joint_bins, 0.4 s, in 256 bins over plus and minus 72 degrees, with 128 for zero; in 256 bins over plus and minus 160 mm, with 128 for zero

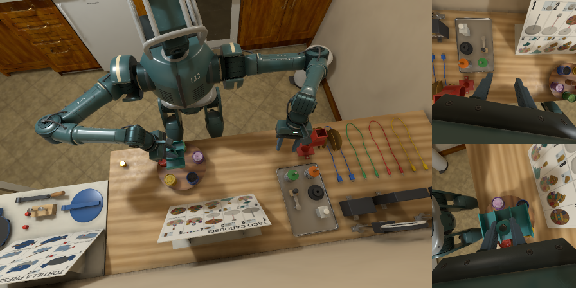R joints 100 50 -91 129 -76 67 -11, 335 -73 1055, 0 42 -91, 100 -1 0, 26. L joints 137 82 -113 116 -81 91 22, 406 370 1142, 33 -7 -94, -22 -98 0, 48. Torso joints 422. Base. Camera 660 87 1920, -36 3 -93, 12 99 -2

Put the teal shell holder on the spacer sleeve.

120 128 122 130 116 122 129 44 128 128 128 128 128 128 128 111 128 128 128 128
